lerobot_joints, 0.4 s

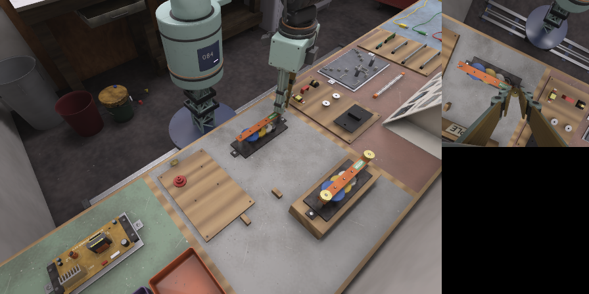R joints 9 34 123 1 23 153, 650 -92 96, 0 0 -100, -30 95 0, 23. Torso joints 167. Camera 1001 -600 648, -49 36 -79, 63 77 -4
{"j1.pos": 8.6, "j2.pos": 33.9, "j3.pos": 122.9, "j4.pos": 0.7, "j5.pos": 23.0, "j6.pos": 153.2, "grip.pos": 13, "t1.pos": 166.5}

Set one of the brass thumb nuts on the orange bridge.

{"j1.pos": 8.6, "j2.pos": 34.0, "j3.pos": 123.0, "j4.pos": 0.4, "j5.pos": 23.0, "j6.pos": 169.0, "grip.pos": 0, "t1.pos": 166.4}
